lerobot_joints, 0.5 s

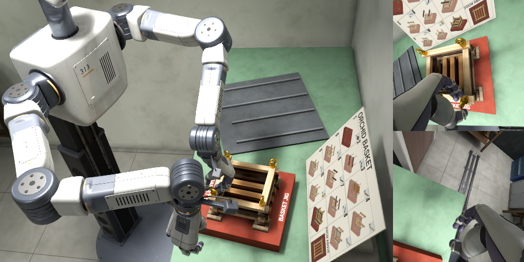R joints 90 41 -89 76 -96 99 -59, 613 -269 306, -8 46 -88, 1 -88 -47, 23, tips 15 28 125, 24 65 126, 7 66 125, -10 40 66, -21 39 59. L joints 92 4 -116 79 -89 73 -62, 515 -42 174, -38 -27 -88, -62 -63 46, 23, tips 15 -27 124, 23 -66 125, 7 -65 125, -10 -40 62, -21 -39 57. Torso joints 844. Base. Camera 968 -679 1198, -43 57 -70, 86 49 -12
{"right_j1.pos": 89.6, "right_j2.pos": 41.1, "right_j3.pos": -88.6, "right_j4.pos": 75.9, "right_j5.pos": -96.2, "right_j6.pos": 99.2, "right_j7.pos": -58.7, "right_grip.pos": 24, "right_thumb_x.pos": 15.2, "right_thumb_y.pos": 27.6, "right_thumb_z.pos": 124.5, "right_index_x.pos": 23.7, "right_index_y.pos": 65.4, "right_index_z.pos": 125.6, "right_middle_x.pos": 6.6, "right_middle_y.pos": 65.8, "right_middle_z.pos": 125.2, "right_ring_x.pos": -9.8, "right_ring_y.pos": 39.9, "right_ring_z.pos": 66.3, "right_little_x.pos": -21.2, "right_little_y.pos": 39.1, "right_little_z.pos": 59.2, "left_j1.pos": 92.4, "left_j2.pos": 3.6, "left_j3.pos": -116.3, "left_j4.pos": 78.9, "left_j5.pos": -88.8, "left_j6.pos": 72.8, "left_j7.pos": -61.6, "left_grip.pos": 24, "left_thumb_x.pos": 15.2, "left_thumb_y.pos": -27.2, "left_thumb_z.pos": 124.5, "left_index_x.pos": 23.3, "left_index_y.pos": -66.4, "left_index_z.pos": 125.4, "left_middle_x.pos": 6.5, "left_middle_y.pos": -64.8, "left_middle_z.pos": 125.1, "left_ring_x.pos": -9.7, "left_ring_y.pos": -40.5, "left_ring_z.pos": 61.7, "left_little_x.pos": -21.2, "left_little_y.pos": -38.8, "left_little_z.pos": 56.8, "t1.pos": 843.6, "forward.pos": 0.0, "left.pos": 0.0, "turn_left.pos": 0.0}

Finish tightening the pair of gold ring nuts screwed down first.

{"right_j1.pos": 89.6, "right_j2.pos": 41.1, "right_j3.pos": -88.6, "right_j4.pos": 75.9, "right_j5.pos": -96.2, "right_j6.pos": 99.2, "right_j7.pos": -58.7, "right_grip.pos": 24, "right_thumb_x.pos": 15.4, "right_thumb_y.pos": 27.7, "right_thumb_z.pos": 124.5, "right_index_x.pos": 23.7, "right_index_y.pos": 65.5, "right_index_z.pos": 125.7, "right_middle_x.pos": 6.6, "right_middle_y.pos": 65.8, "right_middle_z.pos": 125.2, "right_ring_x.pos": -10.6, "right_ring_y.pos": 40.0, "right_ring_z.pos": 65.9, "right_little_x.pos": -20.9, "right_little_y.pos": 39.1, "right_little_z.pos": 59.2, "left_j1.pos": 93.6, "left_j2.pos": 4.9, "left_j3.pos": -114.3, "left_j4.pos": 80.9, "left_j5.pos": -84.7, "left_j6.pos": 75.9, "left_j7.pos": -37.4, "left_grip.pos": 24, "left_thumb_x.pos": 15.1, "left_thumb_y.pos": -27.6, "left_thumb_z.pos": 124.5, "left_index_x.pos": 23.2, "left_index_y.pos": -66.5, "left_index_z.pos": 125.4, "left_middle_x.pos": 6.6, "left_middle_y.pos": -65.2, "left_middle_z.pos": 125.3, "left_ring_x.pos": -9.7, "left_ring_y.pos": -40.4, "left_ring_z.pos": 65.8, "left_little_x.pos": -21.2, "left_little_y.pos": -39.3, "left_little_z.pos": 59.2, "t1.pos": 843.6, "forward.pos": 0.0, "left.pos": -0.1, "turn_left.pos": 0.0}
